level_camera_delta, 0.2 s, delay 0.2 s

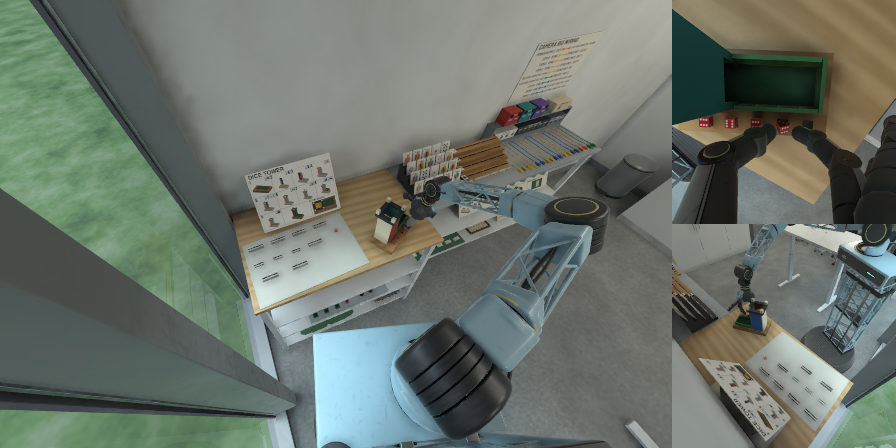R 361 1011 772, -17 98 10, 62 3 78, 20, tips 0 -23 176, 30 125 157, 0 21 178, -30 125 157. Camera 1078, 0 80 60, 100 0 0

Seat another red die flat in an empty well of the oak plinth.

R500479500500500500501t500500500i500501500m500500500r500500500
